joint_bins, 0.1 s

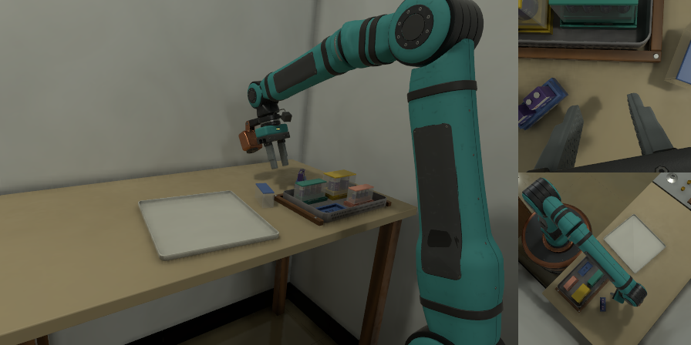R joints -10 12 99 -6 90 -16, 675 87 89, -33 -17 -93, -46 89 0, 45. Camera -243 541 367, 88 -37 -29, -37 -93 6

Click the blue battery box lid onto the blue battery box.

127 124 133 133 122 141 105
